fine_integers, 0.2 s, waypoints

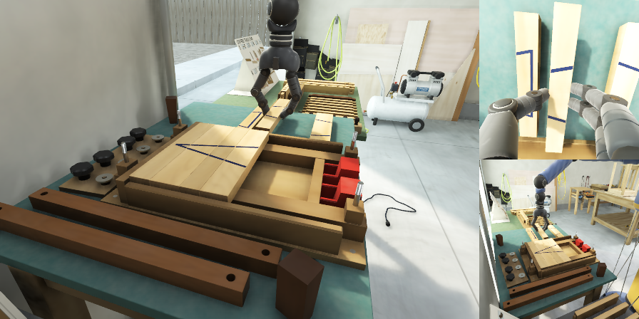R 766 -409 60, 1 -1 -100, -96 -27 -1, 32, tips 0 -28 176, 15 27 177, -15 27 177. Base. Camera 416 316 310, 49 -74 -46, -83 -55 1
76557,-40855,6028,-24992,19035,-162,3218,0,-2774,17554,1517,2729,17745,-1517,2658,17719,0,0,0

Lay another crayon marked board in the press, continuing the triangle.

75937,-39794,9542,-25017,19044,-121,1762,0,-793,16853,1517,1042,17224,-1517,1173,17286,-4,0,0
